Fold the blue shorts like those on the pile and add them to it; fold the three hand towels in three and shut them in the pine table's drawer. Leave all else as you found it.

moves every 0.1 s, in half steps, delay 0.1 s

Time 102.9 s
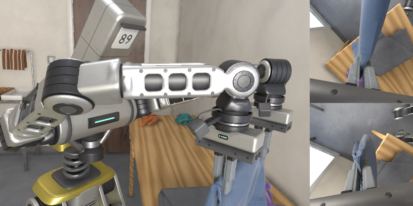C514 R540570346500600500425500566007e467522347 L576570385500600500427500568008e560534453

B510500502
B500500509
B497500521
L502500504 B499500533
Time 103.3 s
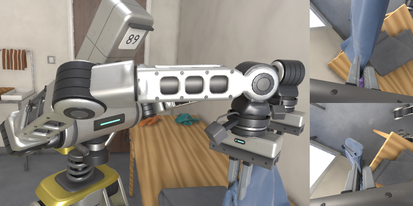C514 R544570348501600500423500564007e472522346 L578569388500600500425500566008e561534455

B500500544
R502500501 L501500503500498500500 B500500554
B500500562
R501498503 L501498503 B500500569
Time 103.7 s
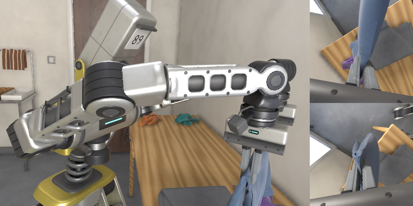C514 R557570364500600500414500551007e486522351 L584569409500600500415500553008e557534473

B500500574
B500500577
L499498502 B500500578
B500500576
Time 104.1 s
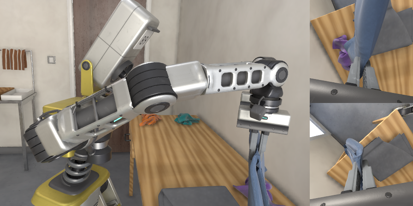C514 R571570391500600500405500530007e504523363 L587569441500600500405500533008e546534497

B500500573
B500500568
B500500561
B500500553
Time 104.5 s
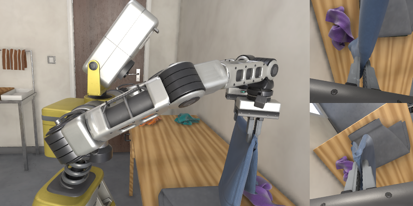C514 R578570420500600500400500508007e518523376 L583569473500600500401500510008e531534516

B500500543
L499500497 B500500532
R499500497 B500500520
R500500496
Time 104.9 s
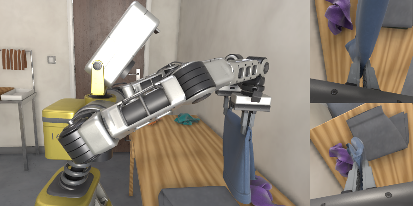C514 R579570431500600500400500499007e524523383 L579569484500600500400500502008e523534524

R500498496 L501498498
hold
hold
L499500502500500500500
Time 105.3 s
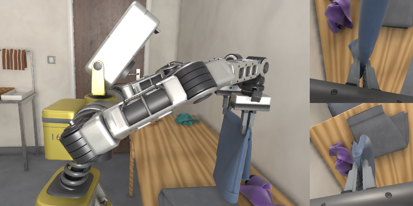C514 R579570430500600501400500499007e524522383 L579569483500600500400500502008e523534523

hold
hold
hold
hold
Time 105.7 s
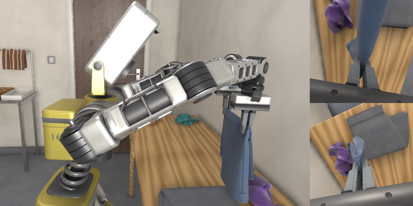C514 R579570430500600501400500499007e524522383 L579569483500600500400500502008e523534524

hold
hold
hold
hold
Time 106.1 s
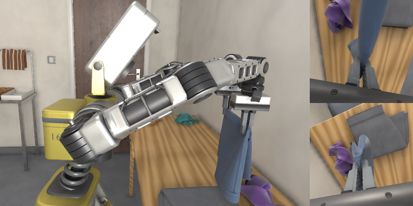C514 R579570430500600501400500499007e524522383 L579569483500600500400500502008e523534524

hold
hold
hold
hold
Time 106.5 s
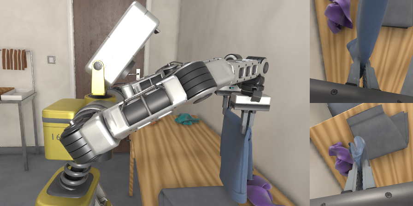C514 R579570430500600501400500499007e524522383 L579569483500600500400500502008e523534524

hold
hold
hold
hold
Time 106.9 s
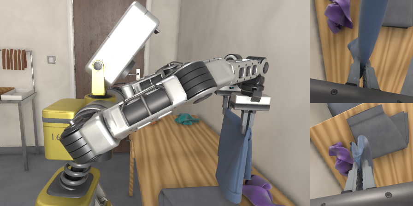C514 R579570430500600501400500499007e524522383 L579569483500600500400500502008e523534524

hold
hold
hold
hold
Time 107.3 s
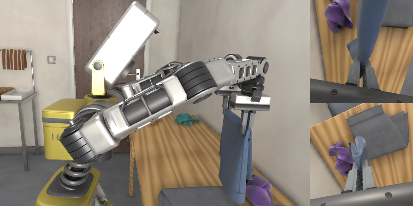C514 R579570430500600501400500499007e524522383 L579569483500600500400500502008e523534524

hold
hold
hold
hold
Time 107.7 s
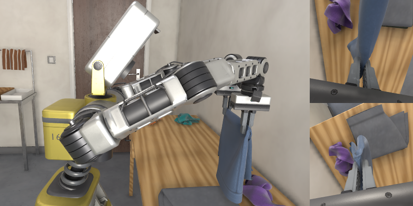C514 R579570430500600501400500499007e524522383 L579569483500600500400500502008e523534524

hold
hold
hold
hold
